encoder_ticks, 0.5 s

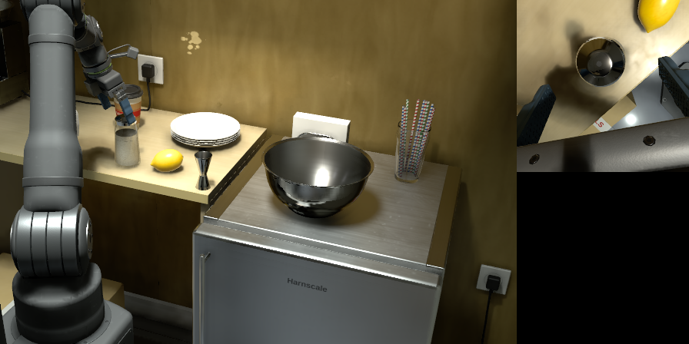R joints -26 36 75 -19 59 65, 612 214 1000, 30 -17 -94, -51 -86 0, 110. Camera -786 -619 1652, 85 27 -45, 33 -94 4
1756,2453,2902,1828,2723,2782,110

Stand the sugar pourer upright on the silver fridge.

1773,2506,2911,1817,2660,2789,110
